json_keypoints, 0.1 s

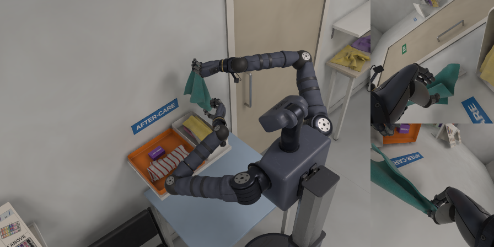R 635 -29 776, 100 -4 -5, 3 98 -19, 0, tips 16 42 123, 21 57 126, 4 54 125, -12 50 121, -27 51 110. L 537 1 571, 99 3 -14, -3 100 1, 34, tips 15 -22 124, 21 -71 125, 4 -71 126, -13 -72 122, -27 -74 109. Base. Camera -460 776 1763, 60 -37 -71, -63 -77 -13
{"right": {"points": [515.8, -24.2, 782.2, 635.2, -39.3, 778.0, 635.8, -19.6, 774.3], "thumb": [16.3, 42.0, 123.2], "index": [21.2, 56.8, 126.0], "middle": [3.8, 53.9, 124.8], "ring": [-12.4, 49.7, 121.5], "little": [-27.2, 51.3, 109.6]}, "left": {"points": [418.2, -3.1, 587.3, 536.1, 28.0, 571.0, 537.9, -26.1, 570.6], "thumb": [14.7, -22.0, 124.1], "index": [20.7, -71.2, 125.4], "middle": [4.1, -71.0, 125.6], "ring": [-12.6, -71.6, 121.8], "little": [-27.3, -73.6, 109.2]}, "base": [0.0, 0.0, 0.000]}

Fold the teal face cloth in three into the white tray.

{"right": {"points": [515.8, -24.4, 782.3, 635.2, -39.5, 778.1, 635.9, -19.8, 774.3], "thumb": [15.9, 49.9, 120.2], "index": [20.3, 50.2, 123.2], "middle": [4.2, 51.8, 124.2]}, "left": {"points": [426.7, -10.3, 589.6, 544.3, 19.8, 573.7, 546.3, -29.0, 571.5], "thumb": [14.7, -25.0, 124.2], "index": [20.7, -69.2, 125.4], "middle": [4.1, -69.0, 125.6], "ring": [-12.6, -69.6, 121.8], "little": [-27.3, -71.6, 109.2]}}
